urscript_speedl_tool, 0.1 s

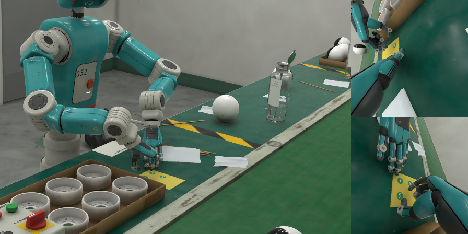R -36 609 1393, 1 100 4, 93 -2 36, 11, tips 11 17 72, 11 45 73, 4 29 49, -7 26 44, -14 26 40. L -30 629 1512, 3 99 15, -6 -15 99, 20, tips 36 -69 49, 18 -94 64, 3 -102 65, -12 -95 64, -26 -82 56. Camera 630, 2 31 95, 100 -7 0

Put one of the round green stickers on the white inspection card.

speedl(in_tool([0.002, 0.020, 0.061, -0.10, -0.05, -0.09]), a=5) # right
rq_move(214) # right
set_thumb([0.000, 0.000, 0.000]) # right
set_index([0.000, 0.000, 0.000]) # right
set_middle([0.000, 0.000, 0.000]) # right
set_ring([0.000, 0.000, 0.000]) # right
set_little([0.000, 0.000, 0.000]) # right
speedl(in_tool([-0.004, 0.004, 0.015, 0.00, 0.00, 0.00]), a=5) # left
rq_move(182) # left
set_thumb([0.000, 0.000, 0.000]) # left
set_index([0.000, 0.000, 0.000]) # left
set_middle([0.000, 0.000, 0.000]) # left
set_ring([0.000, 0.000, 0.000]) # left
set_little([0.000, 0.000, 0.000]) # left
